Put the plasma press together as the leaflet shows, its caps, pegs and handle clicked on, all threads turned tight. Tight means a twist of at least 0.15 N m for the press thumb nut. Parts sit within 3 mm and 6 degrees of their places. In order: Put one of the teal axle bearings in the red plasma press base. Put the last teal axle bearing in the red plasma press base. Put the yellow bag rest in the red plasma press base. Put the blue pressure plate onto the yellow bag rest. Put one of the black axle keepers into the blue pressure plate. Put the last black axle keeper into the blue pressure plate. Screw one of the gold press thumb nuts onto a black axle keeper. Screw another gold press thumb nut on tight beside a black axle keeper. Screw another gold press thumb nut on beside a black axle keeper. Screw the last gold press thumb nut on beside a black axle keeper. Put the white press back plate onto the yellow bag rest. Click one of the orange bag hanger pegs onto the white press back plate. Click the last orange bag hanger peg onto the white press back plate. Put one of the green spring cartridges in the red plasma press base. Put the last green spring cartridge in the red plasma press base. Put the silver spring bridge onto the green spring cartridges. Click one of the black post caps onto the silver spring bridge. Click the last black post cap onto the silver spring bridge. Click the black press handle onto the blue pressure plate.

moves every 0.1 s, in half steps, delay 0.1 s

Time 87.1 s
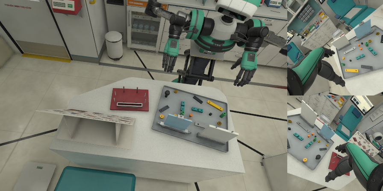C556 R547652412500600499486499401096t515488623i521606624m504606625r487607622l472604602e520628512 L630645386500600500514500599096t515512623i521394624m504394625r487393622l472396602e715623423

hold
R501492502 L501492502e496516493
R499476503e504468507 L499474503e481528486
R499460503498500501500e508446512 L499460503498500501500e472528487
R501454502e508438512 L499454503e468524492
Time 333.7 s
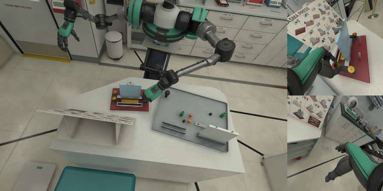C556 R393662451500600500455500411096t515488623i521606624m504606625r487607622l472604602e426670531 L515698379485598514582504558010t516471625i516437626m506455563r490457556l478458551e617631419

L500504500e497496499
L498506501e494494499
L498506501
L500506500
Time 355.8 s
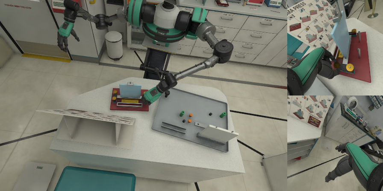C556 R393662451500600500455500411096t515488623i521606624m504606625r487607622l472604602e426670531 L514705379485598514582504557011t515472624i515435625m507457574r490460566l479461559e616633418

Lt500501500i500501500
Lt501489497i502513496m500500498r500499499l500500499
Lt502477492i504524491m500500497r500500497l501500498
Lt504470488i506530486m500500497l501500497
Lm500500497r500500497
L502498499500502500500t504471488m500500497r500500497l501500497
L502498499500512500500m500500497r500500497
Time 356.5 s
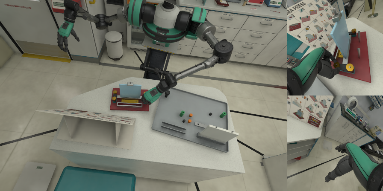C556 R393662451500600500455500411096t515488623i521606624m504606625r487607622l472604602e426670531 L514705379485598514582504557007t515469624i515438625m507456571r491460563l479461556e616633418

L501498497500526500500m500500497r500500497l500500498
L501498497500536500500m500500497r499500497l500500498
L499496498501536502500
L499496498499524503500t500472489i505529488m500500497r500499498l500499498
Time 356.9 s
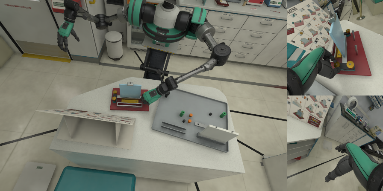C556 R393662451500600500455500411096t515488623i521606624m504606625r487607622l472604602e426670531 L515705379488598517591504542007t517469624i515438625m507456567r490460559l479461554e615638418

hold
hold
Lt497474490i504526489m500499498r499499499l500499499
Lt497477491i503523490
Lt496479492i503521491r499499499l500499500
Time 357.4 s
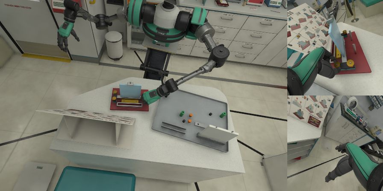C556 R393662451500600500455500411096t515488623i521606624m504606625r487607622l472604602e426670531 L515705378489598518594505533008t518470624i515438625m507456563r490459557l479460551e614641418

Lt496481493i503520492r500498499l500499500
L500496500t496482494i503519493
Lt497480493i504520492
Lt497479493i504521492
Lt497478492
Lt497476491i504523490
L500496500499510498500t497472488i504528487
L499496498499524498500t498471488e481506496
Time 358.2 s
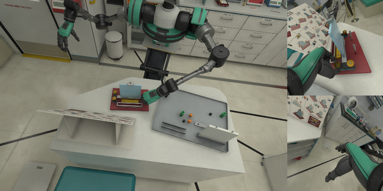C556 R393662451500600500455500411096t515488623i521606624m504606625r487607622l472604602e426670531 L515705378489598518594505533008t518470624i518438625m507455563r490457556l478458551e614641418

L499494498500534500500t498469487i501530485
L499494498501534502500i502530486
L499494498501526502500
L499494498500514500500
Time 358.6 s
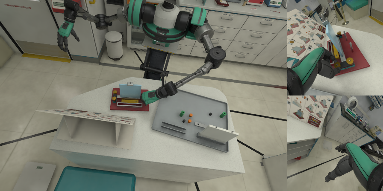C556 R393662451500600500455500411096t515488623i521606624m504606625r487607622l472604602e426670531 L514705378493598519599504513008t518470624i516438625m507455563r490457556l478458551e609644417

hold
hold
L501496497500514500500
L499496498500528500500
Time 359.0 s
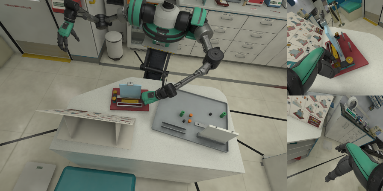C556 R393662451500600500455500411096t515488623i521606624m504606625r487607622l472604602e426670531 L514705378495598520600504507008t519470624i516438625m507455562r490457556l478458551e607645417

L498494497500532500500t494469487i505531485
L498494497500532500500
L499494498500520500500
hold
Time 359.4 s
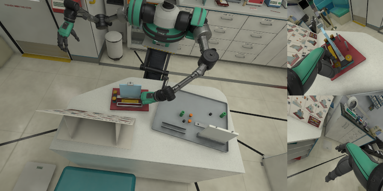C556 R393662451500600500455500411096t515488623i521606624m504606625r487607622l472604602e426670531 L514705378499598521599504486008t521470624i516438625m507455562r490457556l478458551e599647417

Lt492470487i505530486
hold
Lt494477492i504523491
Lt497492498i501508498
Lt500501500i499500500
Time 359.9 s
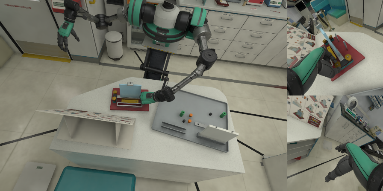C556 R393662451500600500455500411096t515488623i521606624m504606625r487607622l472604602e426670531 L514705378499598521599504484008t521470624i516438625m507455562r490457556l478458551e598647417

L500494500t499501500i499499500
L500494500t499501500i500498500
L501498502499502498500t499501499i500498499
L501498502t499504499i500495499m500500502r500501501l500501501
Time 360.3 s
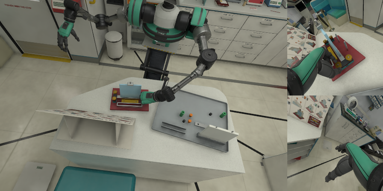C556 R393662451500600500455500411096t515488623i521606624m504606625r487607622l472604602e426670531 L514704378499598521599504484012t521473625i516436626m507455562r490457556l478458551e598647417

L500488500t497504500m500501506r500501502
L502476499t496502500r500502506l501502505e502482499
L508464497500496500500t496500500m499500506r500501504l501501504
L512460492498494501500m499500506l501502504
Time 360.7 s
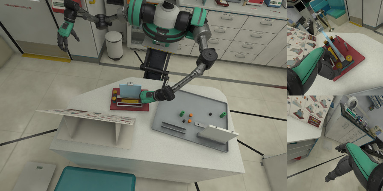C556 R393663451500600500455500411096t515488623i521606624m504606625r487607622l472604602e426670531 L514702378500598520598504483017t519476624i516432625m507456566r490458557l478459552e598645416

L515468490499492503500i499500500r500502503l501501503
L515476490501492502500t499500500r500502503
L512486492500494500500m500500501r500501503
L503496498m500500501l500500501
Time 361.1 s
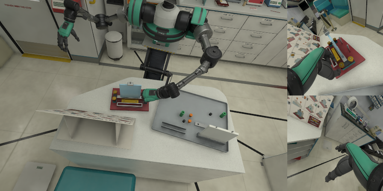C556 R393662451500600500455500411096t515488623i521606624m504606625r487607622l472604602e426670531 L517695376498598520599505488017t516476624i515431625m506457573r490460563l479462557e603642416

hold
Lr500499501l500499501
Lr500499501
Lr500499501
L500500500
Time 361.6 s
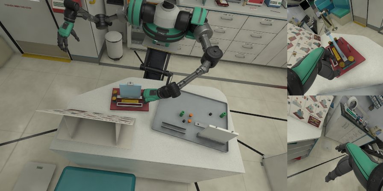C556 R393662451500600500455500411096t515488623i521606624m504606625r487607622l472604602e426670531 L517694375498598520599504489017t515476624i515431625m506457574r490460566l479461559e603642416

L500502500
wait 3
Lt500501501i500498501m500500501
Lt499508502i501491502m499499510
Lt499521502i502481502m498487534
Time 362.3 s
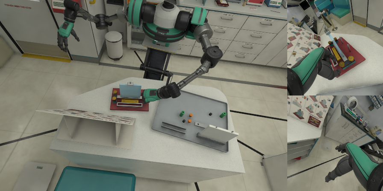C556 R393662451500600500455500411096t515488623i521606624m504606625r487607622l472604602e426670531 L517694375498598520599504489018t515476624i515430625m506457574r490460566l479461559e603642416

Lt500527500i505473500m498456548
Lt501527497i505478498m499443537
Li506484497m502458515
Lm503477501
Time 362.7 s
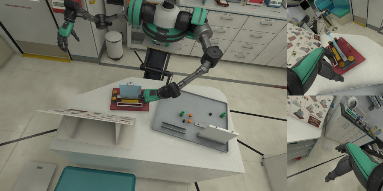C556 R393662451500600500455500411096t515488623i521606624m504606625r487607622l472604602e426670531 L517694375498598520599504489068t515500626i519405627m504430620r490460566l479461559e603642416

Lm502490499
hold
L503494498500498500500t500495501i501506501m500508500
L510488493500494500500t500489501i501512501m500512500
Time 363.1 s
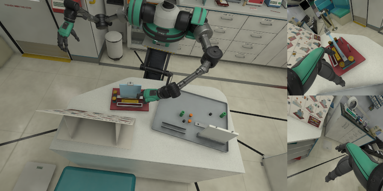C556 R393662451500600500455500411096t515488623i521606624m504606625r487607622l472604602e426670531 L517694375498598520599504489096t515512623i523395625m507395625r490460566l479461559e603642416

L523476484498486501500t500486501m500512500
L539460472498478504500t500487500i500506498m500512500
L557448459498470504500t499488500i500507499m500512500e556472508
L572444449495462503500t499487500i500511500m500512500e568466515
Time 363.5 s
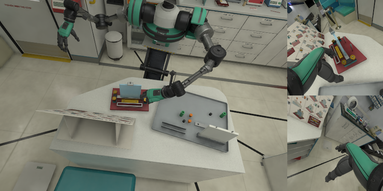C556 R393663451500600500455500411096t515488623i521606624m504606625r487607622l472604602e426670531 L522689372495598518600505499073t516497624i524408626m506409625r490460566l479461559e609640417

L585448443494458502500t500488500i500512500m500512500e572472522
L593458441494458502500t500489500i500512500m500512500e566480523
L596468438493458500500t500491500i500512500m500505500e560484525
L596470438492460496500t500497500i500505500m500505500e549484523
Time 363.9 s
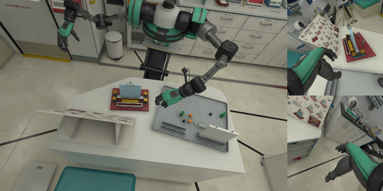C556 R393662451500600500455500411096t515488623i521606624m504606625r487607622l472604602e426670531 L540678359488599511595508529044t515482624i524422625m506426625r490460566l479461559e624634421

L593466438494464494500t500497500i500505500e535482520
L592458439493464493500t500499500i500502500m500502500e524476515
L594458442494464492500t501489498i499507499m500505499r500500498l500500499e519472514
L601468447497462492500t500498500i500501500m500501500r500500501l500501500
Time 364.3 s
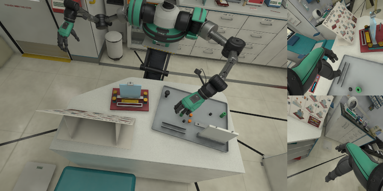C556 R393662451500600500455500411096t515488623i521606624m504606625r487607622l472604602e426670531 L561670345489599503583507555032t515478625i524430626m506430625r490460566l479461559e632629425

L604478450499458491500i500499500r500500501l500500501
L605486449499458491500l500500501
L607490448500458493500m500499500
Re498500501 L609498451501458494500e501490502
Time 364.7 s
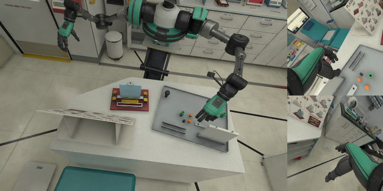C556 R394662451500600500455500411096t515488623i521606624m504606625r487607622l472604602e426670531 L581665335494600500566504575028t515475624i524431625m506432625r490460566l479461560e636626428

L601502457501460494500
L589502460500464493500
L568506469501472494500
L544512480501482497500
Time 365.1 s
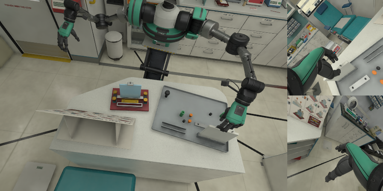C556 R394662451500600500455500411096t515488623i521606624m504606625r487607622l472604602e426670531 L604665325498600500540501592030t515475624i524431625m506431625r490460566l478461560e635625428

L522518490501492497500
L508524497
L502520499499498498500
hold
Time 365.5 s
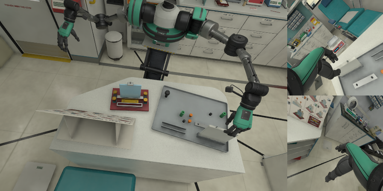C556 R393662451500600500455500411096t515488623i521606624m504606625r487607622l472604602e426670531 L613669321500600501529499596030t515475624i524431625m506431625r490460566l478461560e634627427

L500502500
hold
hold
L498510501500502500500
L498522501
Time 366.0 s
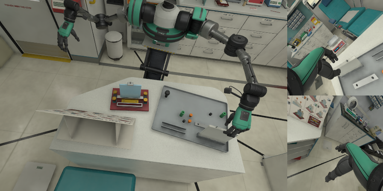C556 R393662451500600500455500411096t515488623i521606624m504606625r487607622l472604602e426670531 L613670321500600500528500596030t515475624i524431625m506431625r490460566l478461560e634627427

L500530500
L500530500498500501500t500497500i500503500m500503500
L500524500t500494500i500505500m500505500
L500514500i500505500m500505500
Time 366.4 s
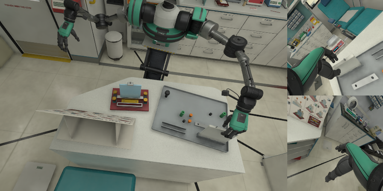C556 R393662451500600500455500411096t515488623i521606624m504606625r487607622l472604602e426670531 L613676321500600500529500596028t515475624i524431625m506431625r490460566l478461560e635630427

Lt500495500i500505500m500505500
Lt500496500i500505500m500505500
Lt500496500i500505500m500505500
Lt500495500i500505500m500505500
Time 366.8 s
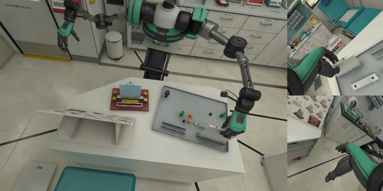C556 R393662451500600500455500411096t515488623i521606624m504606625r487607622l472604602e426670531 L613678321500600499529501596015t515468625i524438625m506438625r490460566l478461560e635630427

Lt500495500i500505500m500505500
Lt500500499i500506500m500501500
Lt501493498i499503499m500503499r500500499l500500499
Lt501486495i498505497m499505497r500500497l501500497
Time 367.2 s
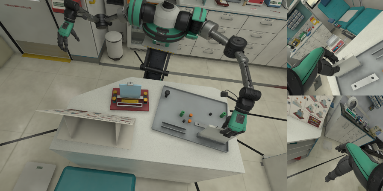C556 R393662451500600500455500411096t515488623i521606624m504606625r487607622l472604602e426670531 L613678321500600499529501596009t515466625i524442626m507442626r490460566l478461560e635630427

Lt502480493i498506497m499508496
L500498500i499508497r500500497l501499497
L501494502t502483494r500500497l501500497
L501486502r500500497l500500498
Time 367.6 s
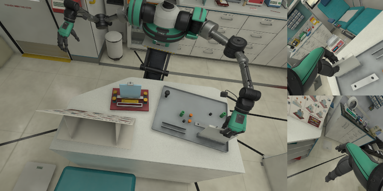C556 R393662451500600500455500411096t515488623i521606624m504606625r487607622l472604602e426670531 L613678321500600499529501596007t515465624i523442625m506443625r490460564l479461557e635630427

L498476501r500500497l500500498
L498466501e496484498
L498460501r500499497l500499498e494478499
L495460503
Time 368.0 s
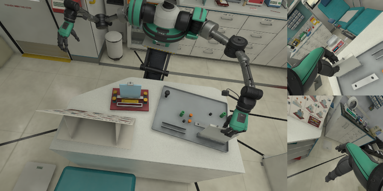C556 R394662451500600500455500411096t515488623i521606624m504606625r487607622l472604602e426670531 L613674321500600499529500596007t515465624i524443625m506443625r490460560l479460554e635629427

L490462507
L482466509500502500500r499499498l500499498
L473470511
L461476517502502499500
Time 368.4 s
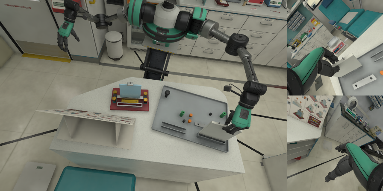C556 R394662451500600500455500411096t515488623i521606624m504606625r487607622l472604602e426670531 L611668322500600499529501596007t515465624i524443625m506443625r490459558l479460552e635625427

L446478524503504501500r500498499l500499500
L433478530
L426476533501502502500
L418478536500504500500e496482501
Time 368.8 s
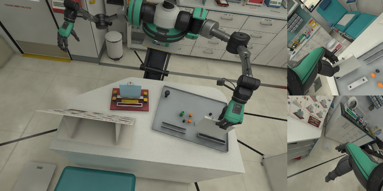C556 R394662451500600500455500411096t515488623i521606624m504606625r487607622l472604602e426670531 L601663326500600501531499595007t515465624i524443625m506443625r490457556l478458551e635623428

L413480536e490478499
L410480538e484480494
L410482538503500501500e479480494
L409486537503498501500
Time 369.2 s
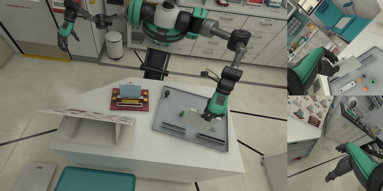C556 R394662451500600500455500411096t515488623i521606624m504606625r487607622l472604602e426670531 L583659333500600500533500594007t515465624i524443625m506443625r490457556l478458551e634619428

L411488536501496502500
L409492537501494502500
L409494537500492500500e461482488
L409496537500490500500e453476488
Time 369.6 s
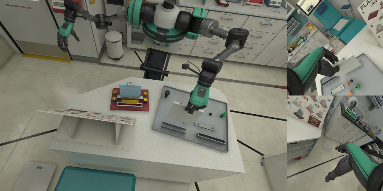C556 R393662451500600500455500411096t515488623i521606624m504606625r487607622l472604602e426670531 L563657341499600501531499595007t515465624i524443625m506443625r490457556l478458551e627616426

L409498537500490500500i498509496e449478488
L410502538500492500500e446484488
L411504540500490500500e442486488
L410504538499490498500e436488490
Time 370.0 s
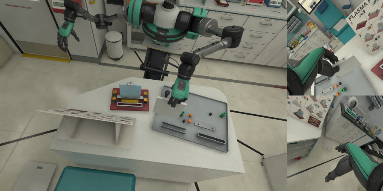C556 R393663451500600500455500411096t515488623i521606624m504606625r487607622l472604602e426670531 L540657350499600501523499597007t515465624i524443625m506443625r490457556l478458551e616612423

L410504538499490498500e431488493
L411506540500488500500e427490496
L410502538498488501500e425492499
L413504539497490499500e422496502
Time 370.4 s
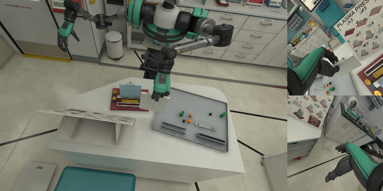C556 R393663451500600500455500411096t515488623i521606624m504606625r487607622l472604602e426670531 L520659358499600501515499599007t515465624i524443625m506443625r490457556l478458551e601609421

L418508536499490498500e420500506
L424506534500490500500e425502509
L432506531498490501500e430506511
L443506526498492501500e443506512
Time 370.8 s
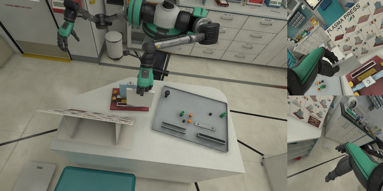C556 R393663451500600500455500411096t515488623i521606624m504606625r487607622l472604602e426670531 L502661366500600500507500600007t515465624i524443625m506443625r490457556l478458551e584609422

L456506520498494501500e455504511
L469510516
L481510511500498500500
L489508505
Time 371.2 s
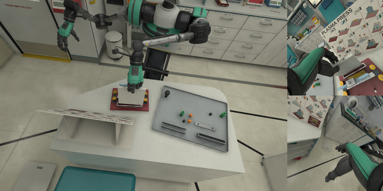C556 R393662451500600500455500411096t515488623i521606624m504606625r487607622l472604602e426669532 L492663370499600500503500600007t515465624i524443625m506443625r490457556l478458551e573611425

L494506502
L498506501
hold
L503500501
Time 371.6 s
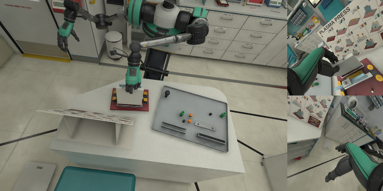C556 R393663451500600500455500411096t515488623i521606624m504606625r487607622l472604602e426669532 L489666371500600500502500600007t515465624i524443625m506443625r490457556l478458551e571612425

hold
hold
hold
L499498503500498500500
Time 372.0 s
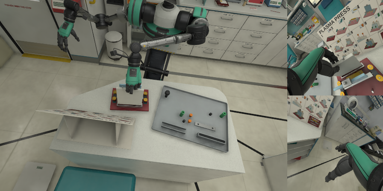C556 R393662451500600500455500411096t515488623i521606624m504606625r487607622l472604602e426669532 L490666371500600500502500600007t515465624i524443625m506443625r490457556l478458551e572612425

L498500504
L498500504500498500500
L499500503
L499500503500498500500
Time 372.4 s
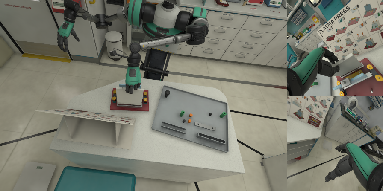C556 R393663451500600500455500411096t515488623i521606624m504606625r487607622l472604602e426669532 L489667371500600500501500600007t515465624i524443625m506443625r490457556l478458551e571613425

L498502504500496500500
L497502502
L498504501
L498504501
